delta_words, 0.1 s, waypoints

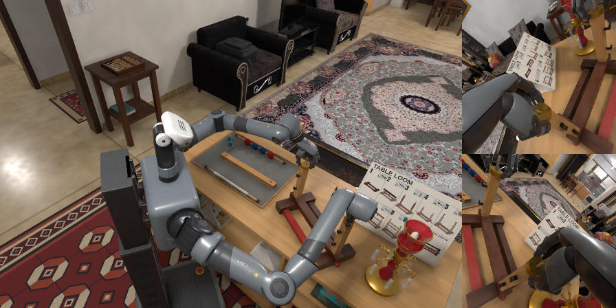R 463 930 688, 0 100 0, 53 0 85, 33, tips 16 22 123, 26 72 125, 6 71 124, -14 43 56. L 352 929 989, 0 100 1, -98 -1 19, 33, tips 18 -23 124, 26 -72 125, 6 -72 125, -14 -43 56. Base. Camera 1223, 1 66 75, 100 -2 0

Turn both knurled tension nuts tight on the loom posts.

R away 2 cw 25 close 16t502510498i500495499m500496499r500500500 L away 2 cw 26 close 16t500489498i500505499m500506498r500500500 B501500500
